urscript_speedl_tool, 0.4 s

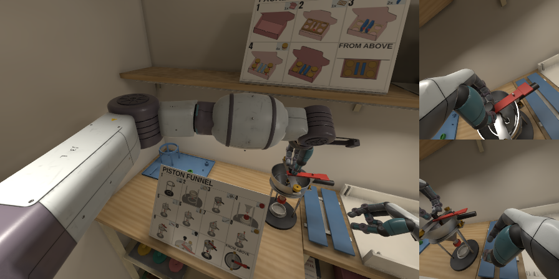R 492 520 329, -68 65 34, 46 0 89, 10, tips 21 37 153, 23 80 154, 8 54 93. L 319 410 477, 2 100 -1, -26 0 -97, 29, tips 21 -33 153, 30 -82 154, 6 -82 154. Base. Camera 695, 0 52 85, 100 0 0

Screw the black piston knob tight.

speedl(in_tool([0.000, 0.000, 0.000, 0.00, 0.00, 0.00]), a=5) # right
rq_move(233) # right
set_thumb([0.000, 0.000, 0.000]) # right
set_index([0.000, 0.000, 0.000]) # right
set_middle([0.000, 0.000, 0.000]) # right
speedl(in_tool([-0.002, -0.003, 0.000, 0.01, -0.02, -1.28]), a=5) # left
rq_move(195) # left
set_thumb([0.000, 0.000, 0.000]) # left
set_index([0.000, 0.000, 0.000]) # left
set_middle([0.000, 0.000, 0.000]) # left
set_base([0.000, 0.000, 0.000])
